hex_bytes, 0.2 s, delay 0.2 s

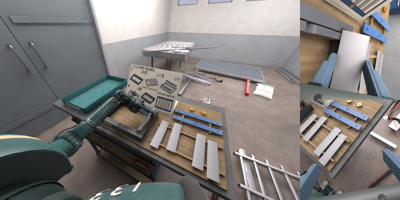R 473 251 89, -28 70 65, 93 5 36, 110. L -6 450 454, 80 60 -3, 55 -75 -36, 47. Base. Camera 539, 0 61 79, 100 0 0

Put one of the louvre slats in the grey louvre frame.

8008008008008008000007E178C7FD83D7F9774A9B800800800
